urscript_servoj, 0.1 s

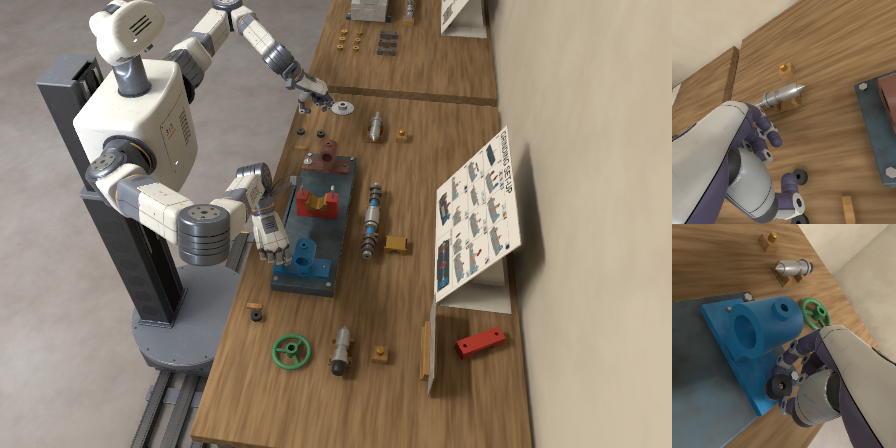R joints 105 36 -119 131 -111 100 -27, 425 -199 64, 0 0 -100, 52 -86 0, 4, tips 2 35 123, 24 63 125, 6 45 70, -10 41 62, -21 40 57. L joints 120 85 -119 138 57 -78 77, 431 343 131, 0 -1 -100, -94 -34 1, 19, tips 17 -23 107, 17 -71 108, 6 -43 75, -10 -40 66, -21 -39 59. Torso joints 639. Base. Camera 689 -1043 1145, -9 67 -74, 99 14 0
servoj([1.8325, 0.6308, -2.0723, 2.2784, -1.9335, 1.7513, -0.4715]) # right
rq_move(245) # right
set_thumb([0.002, 0.035, 0.123]) # right
set_index([0.024, 0.063, 0.125]) # right
set_middle([0.006, 0.045, 0.070]) # right
set_ring([-0.010, 0.041, 0.062]) # right
set_little([-0.021, 0.040, 0.057]) # right
servoj([2.0932, 1.4863, -2.0823, 2.4067, 0.9865, -1.3615, 1.3355]) # left
rq_move(204) # left
set_thumb([0.017, -0.023, 0.107]) # left
set_index([0.017, -0.071, 0.108]) # left
set_middle([0.006, -0.043, 0.075]) # left
set_ring([-0.010, -0.040, 0.066]) # left
set_little([-0.021, -0.039, 0.059]) # left
set_torso([0.639])
set_base([0.000, 0.000, 0.0000])

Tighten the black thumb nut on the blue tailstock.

servoj([1.8321, 0.6250, -2.0671, 2.2736, -1.9241, 1.7534, -0.4678]) # right
rq_move(255) # right
set_thumb([0.019, 0.046, 0.120]) # right
set_index([0.018, 0.050, 0.121]) # right
set_middle([0.006, 0.045, 0.069]) # right
servoj([2.0924, 1.4902, -2.0833, 2.4042, 0.9857, -1.3577, 1.3310]) # left
set_middle([0.006, -0.043, 0.074]) # left
set_ring([-0.010, -0.040, 0.065]) # left
